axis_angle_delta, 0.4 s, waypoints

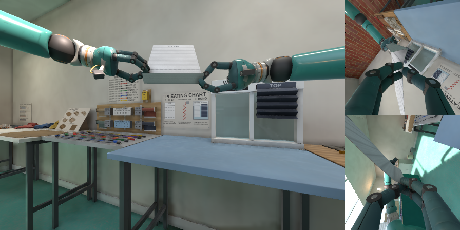R 587 -91 1090, 5 99 -12, 15 -12 -98, 0, tips 0 -2 144, 12 3 145, -12 3 145. L 612 89 1123, 24 -95 -19, 76 30 -58, 0, tips 0 6 144, 12 -7 145, -12 -6 145. Base. Head 0 0. Camera 186 0 983, 100 0 0, 0 -100 0

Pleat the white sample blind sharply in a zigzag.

right position: -0.4 -0.2 -0.8; rotation: -0.34 0.92 0.18 1.4; thumb: 0.0 2.7 -1.9; index: 0.0 -2.5 -1.6; middle: 0.0 -2.1 -1.3
left position: 0.3 -0.2 -2.0; rotation: 0.00 1.00 0.00 41.6; thumb: 0.0 -2.9 -2.1; index: 0.0 2.4 -1.3; middle: 0.0 2.4 -1.3
base: 0.0 0.0 0.0
